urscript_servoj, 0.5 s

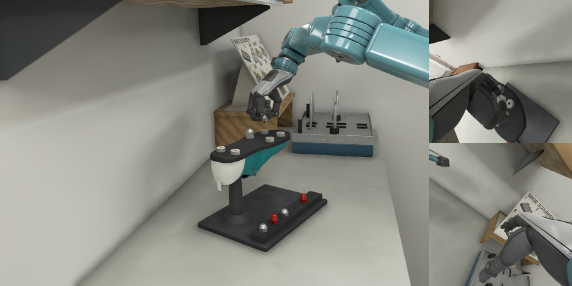R joints 118 41 -71 99 78 -98 55, 532 -196 353, 0 0 -100, 100 0 0, 96, tips 15 -12 123, 21 106 124, 4 106 125. L joints 124 15 -111 78 85 -101 119, 583 159 221, 0 0 -100, -44 -90 0, 5, tips 17 -32 106, 19 -61 108, 7 -44 66. Torso joints 274. Base. Camera 197 1125 470, 47 -84 -28, -88 -48 -5
servoj([2.0561, 0.7233, -1.2451, 1.7306, 1.3562, -1.7177, 0.9537]) # right
rq_move(0) # right
set_thumb([0.015, -0.012, 0.123]) # right
set_index([0.021, 0.106, 0.124]) # right
set_middle([0.004, 0.106, 0.125]) # right
servoj([2.1631, 0.2534, -1.9377, 1.3542, 1.4831, -1.7707, 2.0842]) # left
rq_move(240) # left
set_thumb([0.017, -0.032, 0.106]) # left
set_index([0.019, -0.061, 0.108]) # left
set_middle([0.007, -0.044, 0.066]) # left
set_torso([0.274])
set_base([0.000, 0.000, 0.0000])

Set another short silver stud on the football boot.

servoj([2.1204, 0.2579, -1.9490, 1.3746, 1.4551, -1.7443, 2.1184]) # left
rq_move(247) # left
set_thumb([0.017, -0.033, 0.105]) # left
set_index([0.019, -0.057, 0.106]) # left
set_base([0.000, 0.000, 0.0001])
